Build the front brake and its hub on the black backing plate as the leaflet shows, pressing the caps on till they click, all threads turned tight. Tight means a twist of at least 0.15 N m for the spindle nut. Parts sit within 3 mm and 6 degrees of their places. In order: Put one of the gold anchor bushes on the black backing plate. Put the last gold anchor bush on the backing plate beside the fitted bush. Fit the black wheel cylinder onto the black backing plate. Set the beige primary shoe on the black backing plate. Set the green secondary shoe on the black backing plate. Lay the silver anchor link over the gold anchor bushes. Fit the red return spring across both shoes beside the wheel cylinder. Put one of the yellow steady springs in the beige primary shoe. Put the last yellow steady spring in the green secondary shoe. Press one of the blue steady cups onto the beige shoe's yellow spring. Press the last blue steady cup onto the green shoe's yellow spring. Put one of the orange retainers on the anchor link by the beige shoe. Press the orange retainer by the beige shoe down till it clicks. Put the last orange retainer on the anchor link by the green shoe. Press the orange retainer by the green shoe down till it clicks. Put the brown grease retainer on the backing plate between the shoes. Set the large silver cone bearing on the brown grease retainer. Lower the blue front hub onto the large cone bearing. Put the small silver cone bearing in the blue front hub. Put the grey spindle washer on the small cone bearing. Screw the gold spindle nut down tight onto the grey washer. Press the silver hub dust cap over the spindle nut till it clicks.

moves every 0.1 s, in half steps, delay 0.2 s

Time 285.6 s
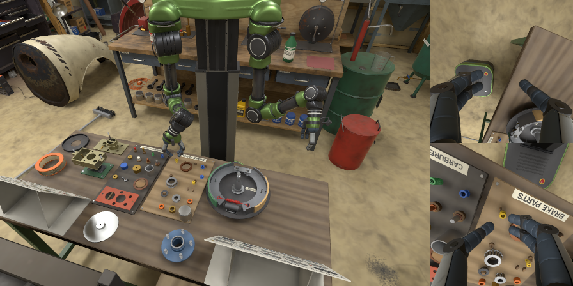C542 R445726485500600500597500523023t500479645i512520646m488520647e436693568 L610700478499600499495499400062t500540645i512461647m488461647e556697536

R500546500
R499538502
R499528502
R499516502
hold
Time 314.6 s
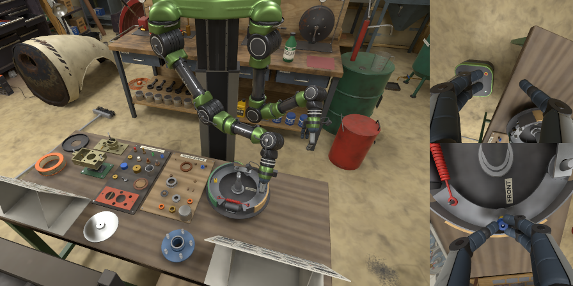C542 R550718422499600504529497596006t500488644i512511646m488512646e494668497 L610700478499600499495499400062t500540645i512461647m488461647e556697536

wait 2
Rt500504499i500496499m500497499
R500492500t500501500i500500499m500500499
R499490502t500499500i500502500m500502500
R499484502t500497500i500503500m500503500
R498462503t500496500i500503500m500504500
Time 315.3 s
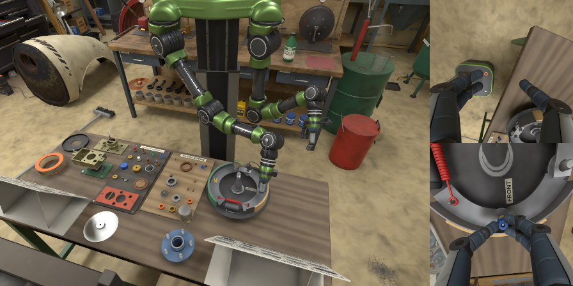C542 R550717422499600503529497596009t500487645i512513647m488513646e494668497 L610700478499600499495499400062t500540645i512461647m488461647e556697537

R495434504t500492500i500508499m500507500
R487398511500498500500m500507500
R471376523500494500500t500495500
R442380546500488500500i500502500
R414404567500482500500
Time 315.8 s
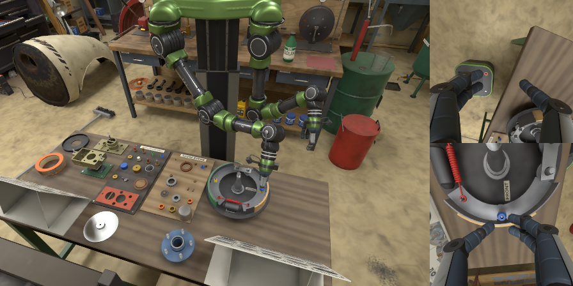C542 R550705423500600503528497596024t500479645i512521646m488520646e494667496 L610700478499600499495499400062t500540645i512461647m488461647e556697537

R390450585500476500500
R376492593499474502500
R373528596499472502500
R373546596499472502500
R375556595499472502500t500499500
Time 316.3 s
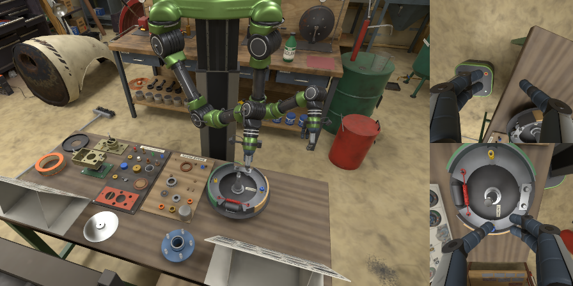C542 R528692439500600501512499599027t500478645i512522646m488522646e480682508 L610700478499600499495499400062t500540645i512461647m488461647e556697537

R375558595500474500500
R376560593500474500500
R377562592500474500500
R383570590499474502500
R388578586499476502500
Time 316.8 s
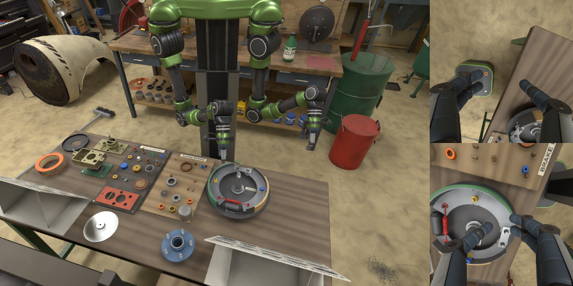C542 R502704458500600500492500600028t500477645i512522646m488522646e455695531 L610700478499600499495499400062t500540645i512461647m488461647e556697536

R402588576500480500500
R420592561498482499500
R447584541
R470570525500494500500
R487544511500498500500
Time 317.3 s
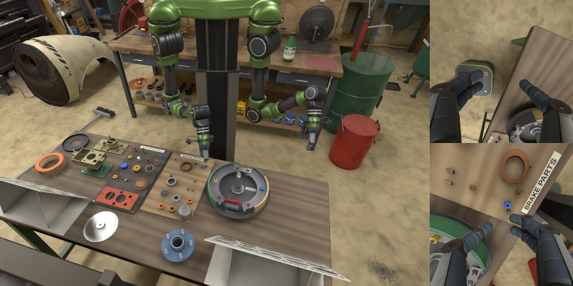C542 R483722473500600500478500598028t500477645i512522646m488522646e435695558 L610700478499600499495499400062t500540645i512461647m488461647e556697536

hold
hold
hold
hold
R499516502
R499536502
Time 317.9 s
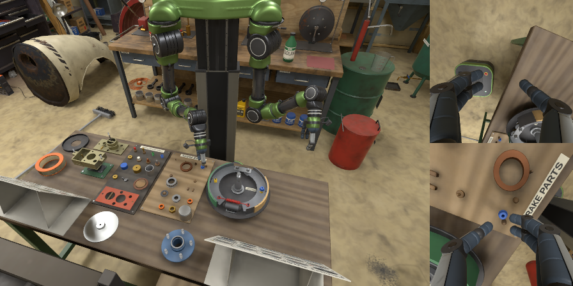C542 R481727474500600500477500597028t500477645i512522646m488522646e433694562 L610700478499600499495499400062t500540645i512461647m488461647e556697536

R499550502
R499550502
R499540502
R499530502
R499516502
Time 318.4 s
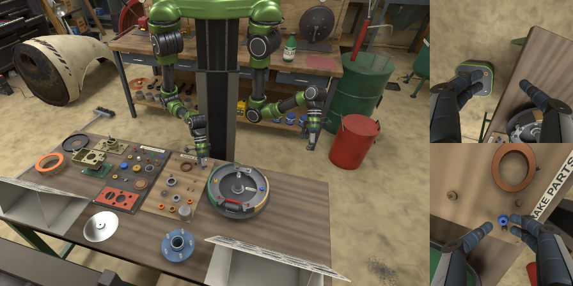C542 R481735474500600500477500597028t500477645i512522646m488522646e432694563 L610700478499600499495499400062t500540645i512461647m488461647e556697536

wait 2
Rt500501500i500499500m500499500
Rt500505499i500497500m500497500
Rt500508498i500494499m500494499
Rt500507498
Rt500506499i500494499m500495499
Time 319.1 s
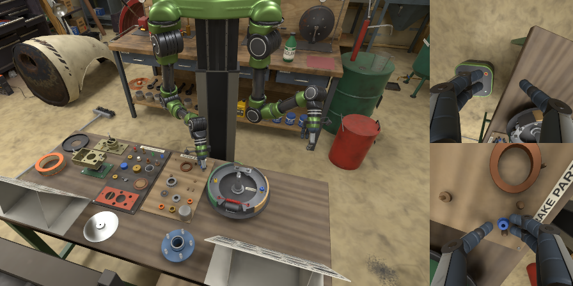C542 R481738474500600500477500597024t500479644i512520646m488520646e432694563 L610700478499600499495499400062t500540645i512461647m488461647e556697536

R499500502t500504499m500496499
Rt500503499i500496499m500496499
Rt500502500
R499498502t500500501i500499500m500499500
R499476502
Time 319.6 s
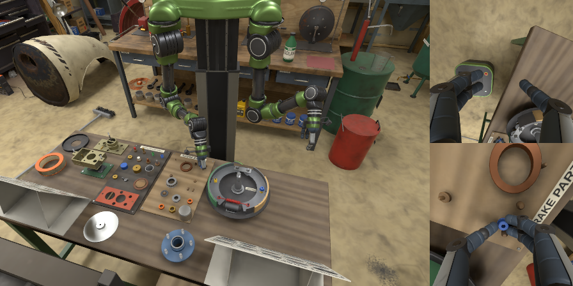C542 R481738474500600500477500597011t500487643i512514645m488515645e432693564 L610700478499600499495499400062t500540645i512461647m488461647e556697536

R499446502t500500499i500501500m500501500
R499434502t500498499i500502500m500502500
R501442503t500497499i500504500m500504500
R500466504t500496500i500504500
Rt500495502i500505501m500504501
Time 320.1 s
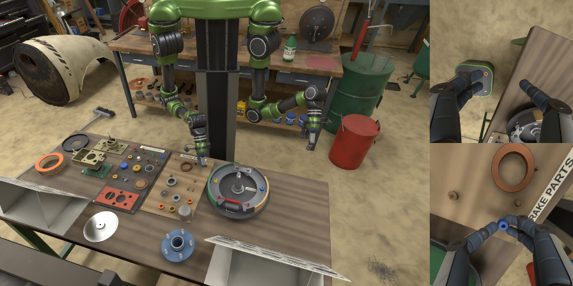C542 R481730474500600499477501597013t500485643i512515645m488516645e433694562 L610700478499600499495499400062t500540645i512461647m488461647e556697536

R499494502t500495502i500504501m500503501
Rt500496502i500503501m500503501
Rt500497501i500502501
hold
hold
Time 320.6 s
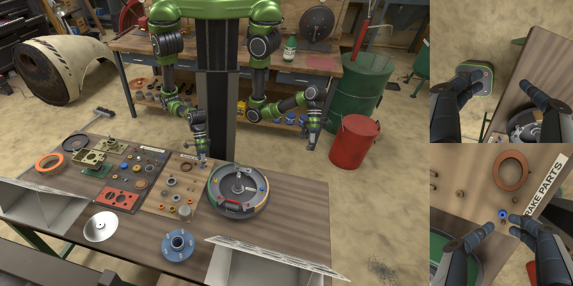C542 R481727474500600500477500597025t500479645i512521646m488520646e433694562 L610700478499600499495499400062t500540645i512461647m488461647e556697536

Ri500501500
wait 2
R497520501
R496538500
R496550500
R497548501
R499540502500500500500
R499530502
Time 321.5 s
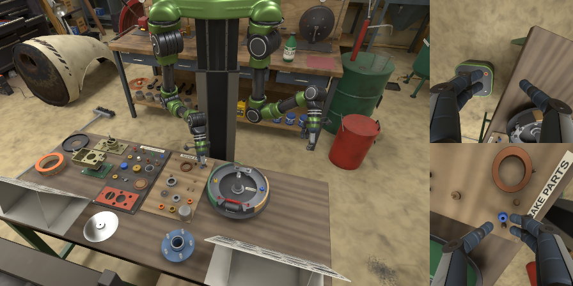C542 R481732474500600500477500597027t500478645i512522647m488521646e432694563 L610700478499600499495499400062t500540645i512461647m488461647e556697536

R499518502
hold
hold
Rt500499501m500501501
hold
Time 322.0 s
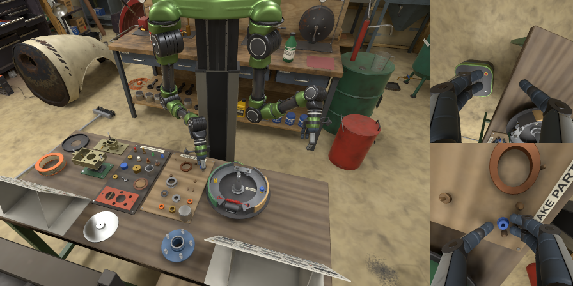C542 R481738474500600500477500597027t500478645i512522646m488521646e432693564 L610700478499600499495499400062t500540645i512461647m488461647e556696536

hold
Rt500504500i500496500m500496500
Rt500505500
Ri500496500m500495500
Rt500505500i500496500m500495500
Rt500505500i500496500m500495500
Rt500505500i500496500m500495500
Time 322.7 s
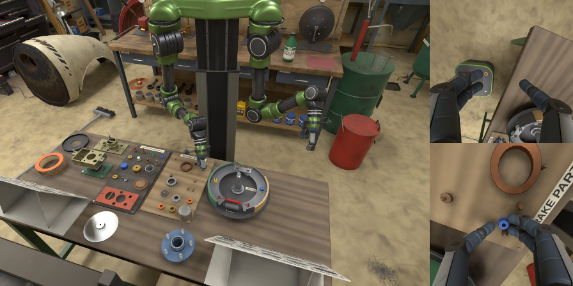C542 R481738474500600499477501597019t500481646i512518646m488517646e432693564 L610700478499600499495499400062t500540645i512461647m488461647e556697536

Rt500505500i500496500m500495500
Rt500505500i500496500m500501500
Rt500505500i500495500m500501500
Rt500501500i500499500m500499500
Rt500503498i500498499m500495499
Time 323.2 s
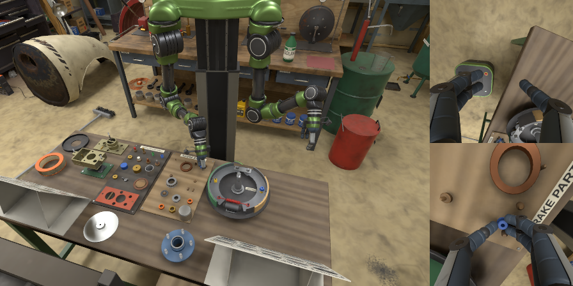C542 R481738474500600499477501597010t500486646i512513647m488514647e432693564 L610700478499600499495499400062t500540645i512461647m488461647e556697536

Rt500506497i500496498m500492498
Rt500509496i500494497m500492497
hold
Ri500495498
R498502499
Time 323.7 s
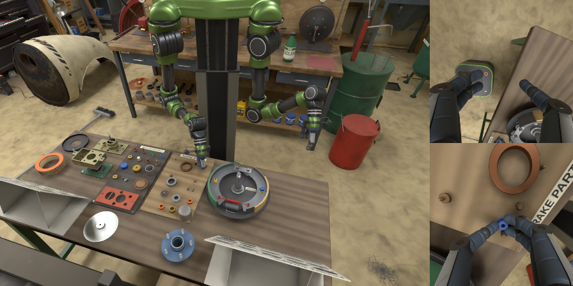C542 R481738474500600500477500597007t500488645i512512646m488512646e432693564 L610700478499600499495499400062t500540645i512461647m488461647e556697536

R498500499t500507498
R497498501
R499496502
R499494502
R501482498
R499462493500504500500
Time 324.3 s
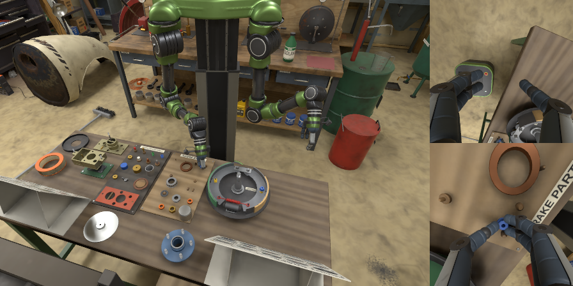C542 R481738474500600500477500597007t500488645i512513646m488512646e432693564 L610700478499600499495499400062t500540645i512461647m488461647e556697536

R500438472500514500500
R499418444500530500500
R501406416500542500500
R501404400500552500500
R501408395500554500500
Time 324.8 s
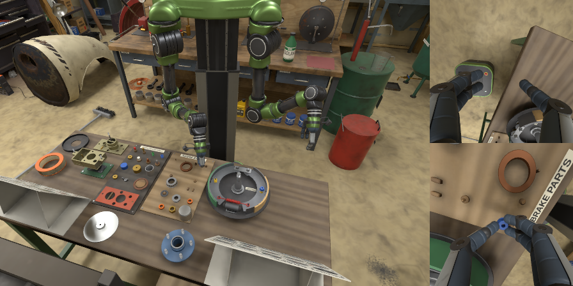C542 R481725466500600500490500600007t500488645i512513646m488512646e438696555 L610700478499600499495499400062t500540645i512461647m488461647e556697536

R500416402500552500500
R500428418500544500500
R499444437499534502500
R499464461499522502500
R499482481
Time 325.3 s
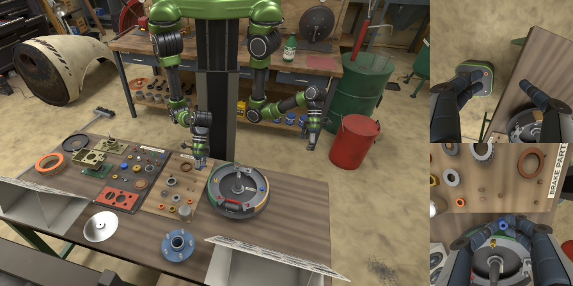C542 R481710448500600500523500597007t500488645i512513646m488512646e450696534 L610700478499600499495499400062t500540645i512461647m488461647e556697536

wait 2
R499498502
hold
B500501500
B503509501
B507523502
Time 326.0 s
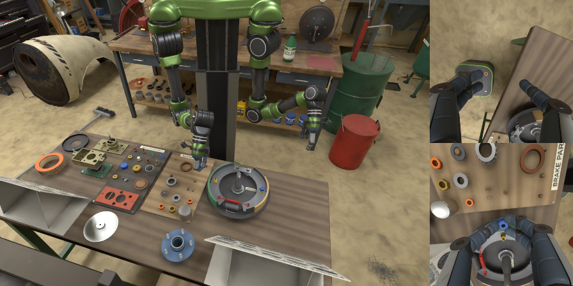C542 R481706444500600500529500596007t500488645i512513646m488512646e453695527 L610700478499600499495499400062t500540645i512461647m488461647e556697537

B511536502
B511540502
B509532502
B505517502
hold
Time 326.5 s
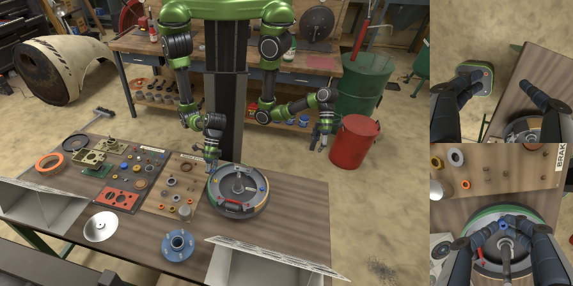C542 R497707439499600500529500596007t500488645i512513646m488512646e466695522 L625700473499600500496500400062t500540645i512461647m488461647e569697532

hold
hold
hold
hold
hold
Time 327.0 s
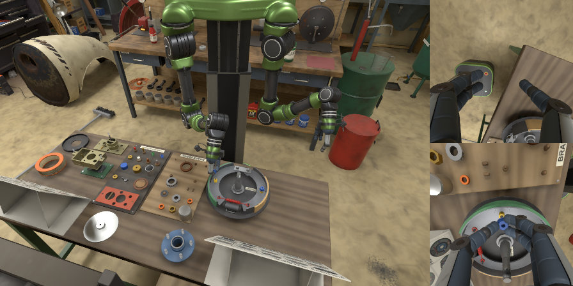C542 R497706439500600500529500596007t500488645i512513646m488512646e469695521 L625699474500600499496499400062t500540645i512461647m488461647e572697531

Ri500493497
hold
hold
hold
hold
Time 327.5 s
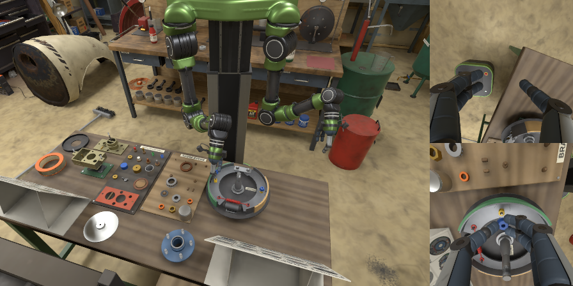C542 R499706438500600500528500596007t500488645i512512646m488512646e470695521 L627700473499600499496499400062t500540645i512461647m488461647e573697531

hold
R500510500
R498520499
R497520501
hold
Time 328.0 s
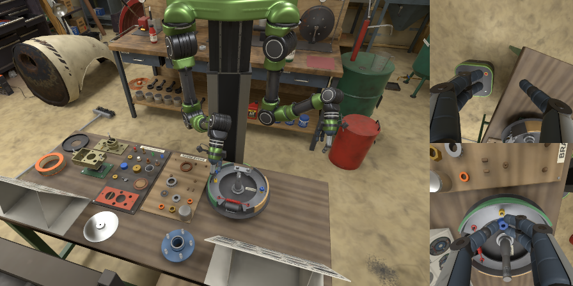C542 R499707438499600500528500596007t500488645i512512646m488512646e470695521 L627700473499600499496499400062t500540645i512461647m488461647e573697531

hold
hold
hold
R499510502504500497500
R498520499506500497500
R498530499
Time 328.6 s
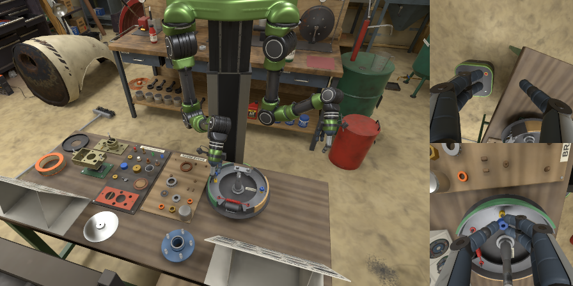C542 R499709438500600500528500596007t500488645i512512646m488512646e469695522 L627700473499600499496499400062t500540645i512461647m488461647e573697531

R498532499
R499536502
R499536502
R498530503
R499524502
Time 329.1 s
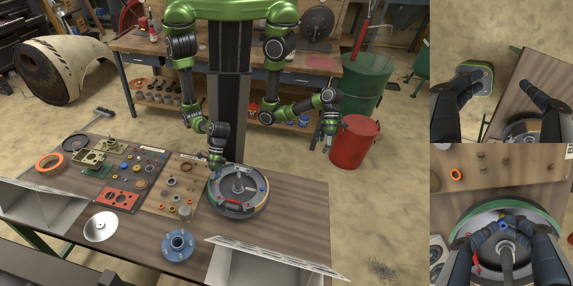C542 R499717437501600503528497596007t500488645i512513646m488512646e468695523 L627700473499600499496499400062t500540645i512461647m488461647e573697531

R499520502
R499524502
R499524502t500507497i500495499m500495499
R501520503
R501508503
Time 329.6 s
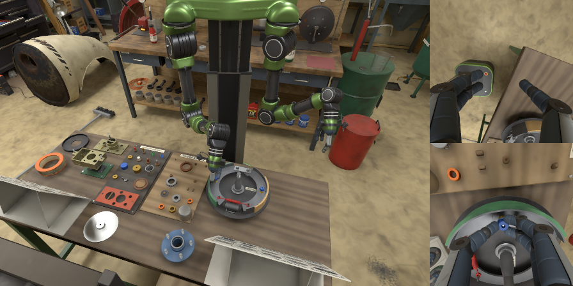C542 R499718437501600502528498596006t500489645i512512645m488511645e468695524 L627700473499600499496499400062t500540645i512461647m488461647e573696531

R501496503
R502494501
hold
R501496503
hold
hold
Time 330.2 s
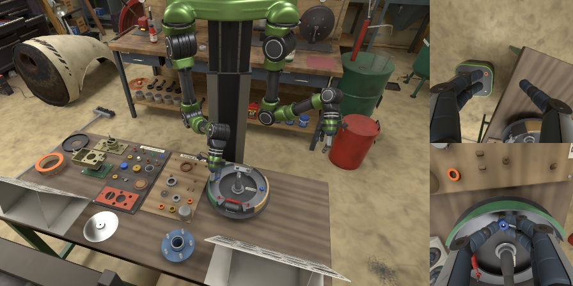C542 R499718437501600503528497596007t500489644i512513646m488512646e468695523 L627700473499600500496499400062t500540645i512461647m488461647e573697531

hold
Rt500503499i500497499m500497499
R502494501t500500499i500499500m500499500
R502492501t500499500i500502500m500502500
R500484500t500498500i500503500m500503500
R496462500t500497500i500504500m500504500
R484444496500502500500t500491500i500508500m500509500
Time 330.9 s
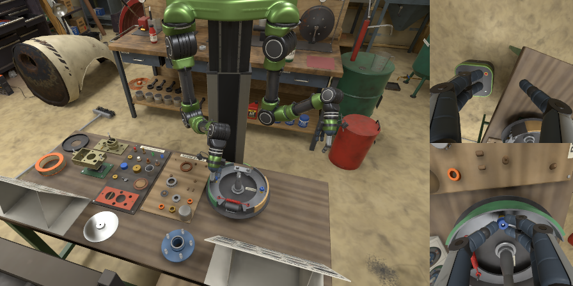C542 R499717437501600503528497596010t500487645i512515646m488513646e468695523 L627700473499600499496499400062t500540645i512461647m488461647e573697531

R447450484500504500500t500489500i500509500m500510500
R406474468498508499500t500491501m500508500
R371506455497510501500m500505500
R356528449497512501500
R353540447499512502500
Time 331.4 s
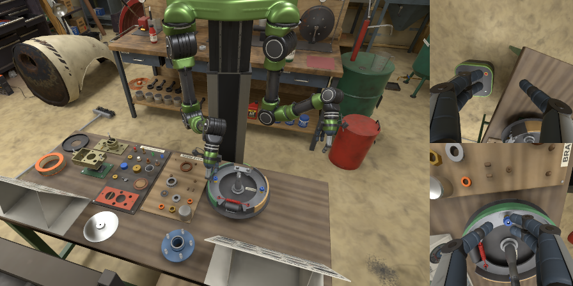C542 R490709434501600502531497595031t500475645i512524646m488523646e467695520 L627700473499600499496499400062t500540645i512461647m488461647e573697531

R353544447499512502500
R353546447497512501500
R355546448496512503500
R363544450496512503500
R374542455496510503500
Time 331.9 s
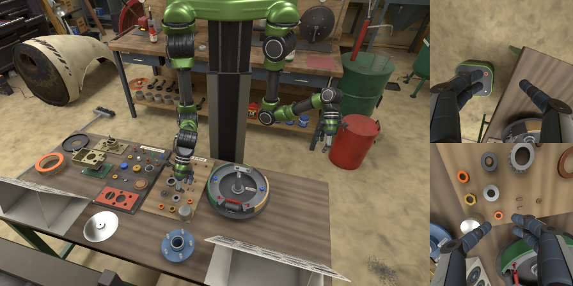C542 R462717423501600502538498592033t500474646i512525646m488525646e463694517 L627700473499600499496499400062t500540645i512461647m488461647e573697531

R405540465497508501500
R435536477
R466524490
R486512497
hold
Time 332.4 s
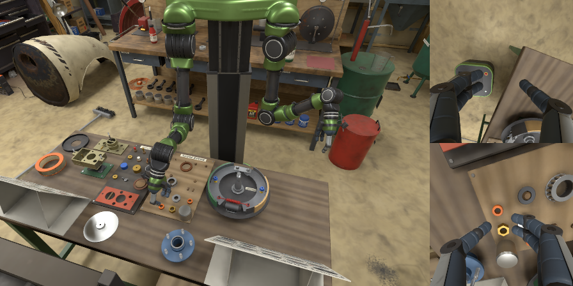C542 R438726414501600501545499590033t500474646i512525646m488525646e457693512 L627700473499600499496499400062t500540645i512461647m488461647e573697531

hold
hold
R499516502499502502500
R497534501498502503500
R499548502
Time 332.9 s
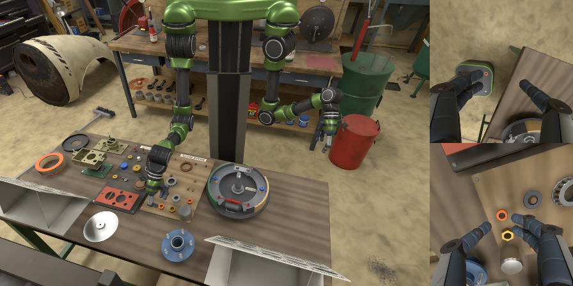C542 R437728413501600500545500589033t500474646i512525646m488525646e457693512 L627700473499600499496499400062t500540645i512461647m488461647e573697531

R499548502
R499540502
R499530502
hold
hold
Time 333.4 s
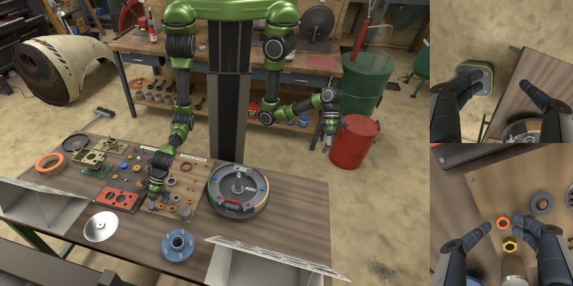C542 R436736413499600500545501589033t500474646i512525646m488525646e458693513 L627700473499600499496499400062t500540645i512461647m488461647e573697531

hold
Rt500504500i500496500m500496500
Rt500505500
R499500502t500505500i500496500m500496500
Rt500505500i500496500m500496500
Rt500505500i500496500m500496500
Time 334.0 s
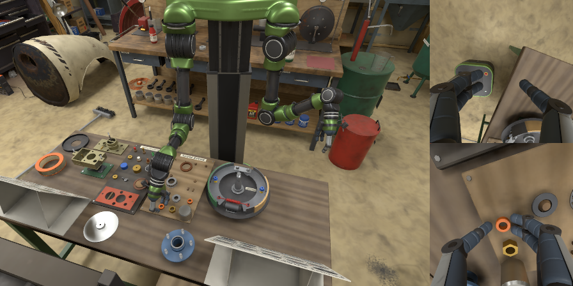C542 R436738413499600499545501589028t500477646i512522646m488523646e458694514 L627700473499600499496499400062t500540645i512461647m488461647e573697531

Rt500505500i500496500m500496500
Rt500505500i500496500m500496500
Rt500501499i500499500m500500501
R501502503t500504498i500498499m500498499
Rt500508497i500495498m500495498
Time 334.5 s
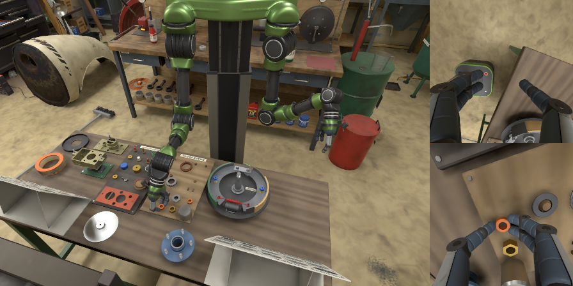C542 R436738413499600499545501589019t500482646i512518647m488518647e458694514 L627700473499600499496499400062t500540645i512461647m488461647e573697531

R501496503t500509497i500494498m500494498
R502476501
R505448503i500494498m500494498
R520412509500498500500
R543388517
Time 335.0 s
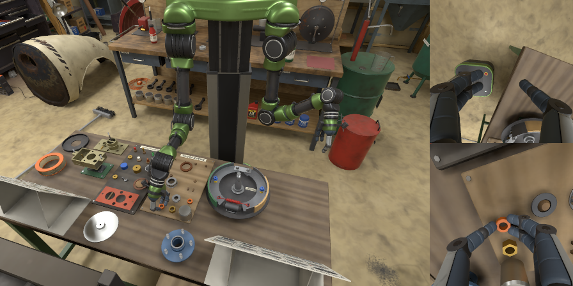C542 R437737414499600500545501589016t500484645i512517646m488518646e458694514 L627700473499600499496499400062t500540645i512461647m488461647e573697531

R575388530500496500500
R603402542500494500500
R626430550
R637450554503494499500
R645470556503494499500
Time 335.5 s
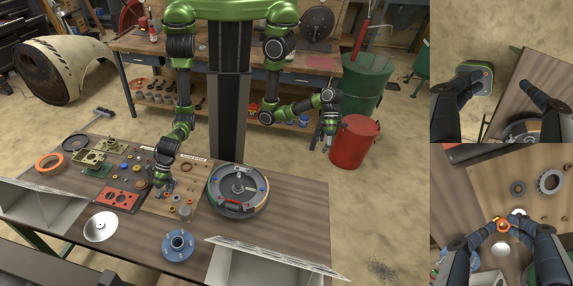C542 R450716418499600499543501590016t500484645i512517646m488518646e461694515 L627700473499600499496499400062t500540645i512461647m488461647e573697531

R647480557501492498500
R646488559501492498500
R646488559501492498500
R646490559501492498500
R649490558501492498500
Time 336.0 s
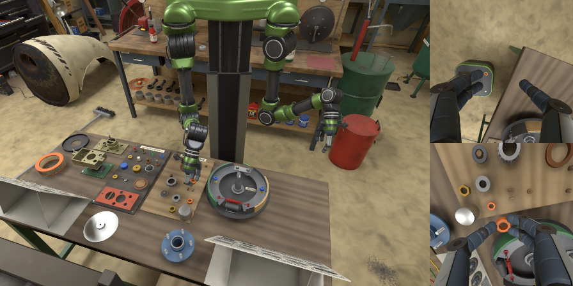C542 R477710429499600499539501592016t500484645i512517646m488518646e466695519 L627700473499600499496499400062t500540645i512461647m488461647e573697531

R649490558501492498500
R647490557
R646492559501494498500
R644496558501492498500
R636504556500492500500
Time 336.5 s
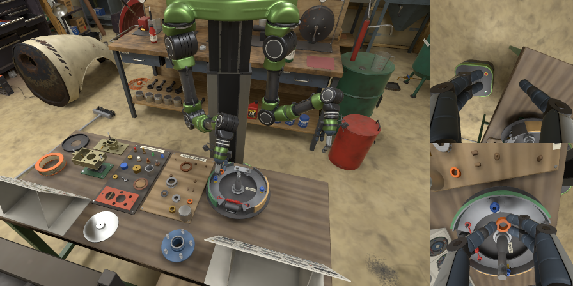C542 R508708441499600500534501594016t500484645i512517646m488518646e473694520 L627700473499600499496499400062t500540645i512461647m488461647e573697531

R621512550500494500500
R590524537501496498500
R557530525
R527524513501498498500
hold
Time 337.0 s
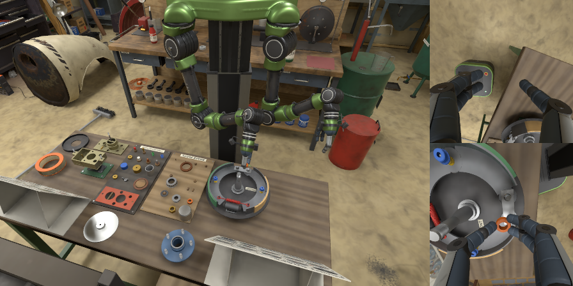C542 R536710452498600500530501595016t500484645i512517646m488518646e483692519 L627700473499600499496499400062t500540645i512461647m488461647e573697531

hold
hold
R499498502
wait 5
R494504503499500497500
R490510506500500496500
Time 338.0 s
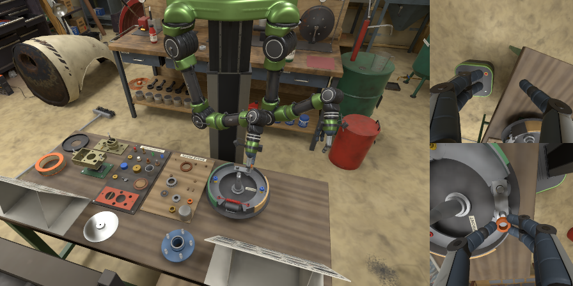C542 R539713453499600500529500596016t500484645i512517646m488518646e483692519 L627700473499600499496499400062t500540645i512461647m488461647e573697531

R490516506
R491520504
R495522502
R497522501
R499520502
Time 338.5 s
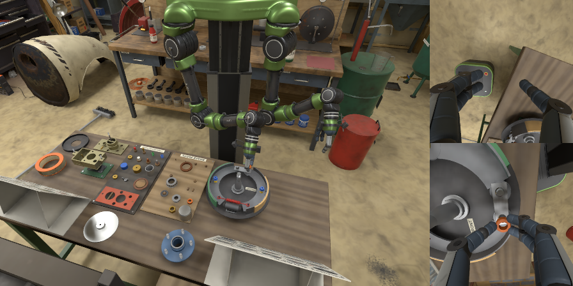C542 R538716453501600500529500596016t500484645i512517646m488518646e481693521 L627700473499600499496499400062t500540645i512461647m488461647e573697531

R499520502
hold
Rt500507498m500493498
hold
hold
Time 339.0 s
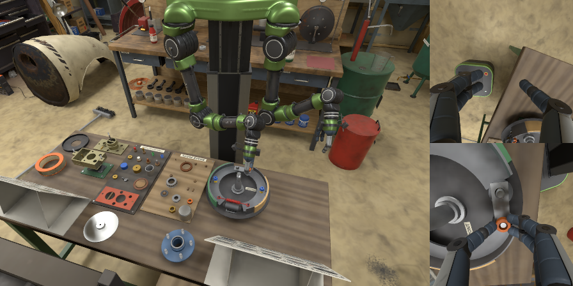C542 R538720453501600500529500596016t500484645i512517646m488518646e480693522 L627700473499600499496499400062t500540645i512461647m488461647e573697531

Rt500503499i500497499m500496499
R499494502t500500499i500500501m500501500
R499482502t500499500i500502500m500502500
R500472500499500502500t500498500i500503500m500503500
R500474500t500497500
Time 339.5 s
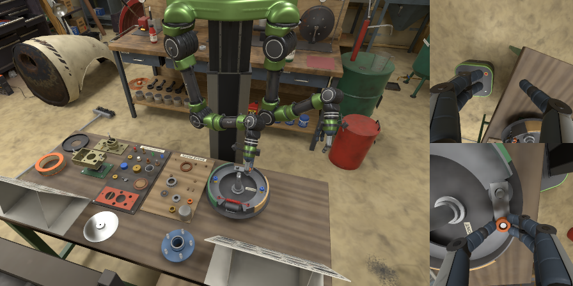C542 R538720453501600500529500596018t500483645i512518647m488519646e480693522 L627700473499600499496499400062t500540645i512461647m488461647e573697531

Rt500498500
Rt500497500
hold
hold
Rt500499500
Rt500505500i500495500m500495500
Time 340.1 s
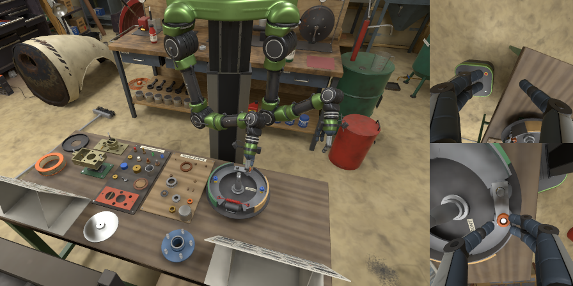C542 R538716453500600500529500596025t500479645i512521646m488521646e481693520 L627700473499600499496499400062t500540645i512461647m488461647e573697531

Rt500505500
Rm500495500
Rt500505500i500495500m500495500
Rt500505500i500495500m500495500
Rt500505500i500495500m500495500
Rt500503499i500497499m500497499
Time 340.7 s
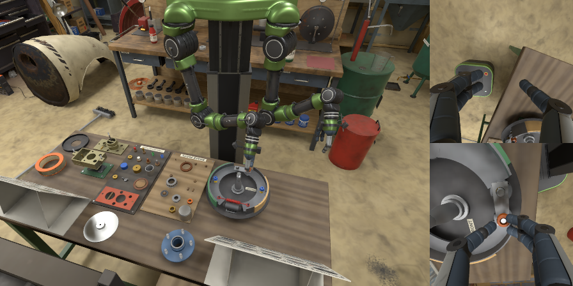C542 R538716453500600500529500596012t500485645i512515647m488514647e481693520 L627700473499600499496499400062t500540645i512461647m488461647e573697531

Rt500514493i500489495m500489495
Rt500505498i500496499m500496499
Rt500511495i500491497m500491497
Rt500516491i500487494m500487494
Rt500498502i500501501m500501501
